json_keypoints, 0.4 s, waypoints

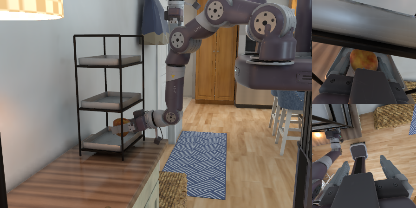R 395 -190 430, 0 0 -100, 0 -100 0, 94. L 580 18 97, 96 -7 -28, -7 -100 0, 74. Camera 179 1158 435, 21 -96 -20, -98 -22 0
{"right": {"points": [394.8, -189.5, 549.5, 394.7, -132.5, 429.5, 394.7, -246.5, 429.5]}, "left": {"points": [464.9, 26.2, 131.2, 576.3, -28.6, 97.1, 582.9, 64.7, 96.9]}}

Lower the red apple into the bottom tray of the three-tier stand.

{"right": {"points": [394.5, -189.6, 549.6, 394.5, -132.6, 429.5, 394.5, -246.6, 429.6]}, "left": {"points": [486.3, 24.6, 120.9, 594.2, -27.6, 75.9, 600.3, 61.2, 75.9]}}
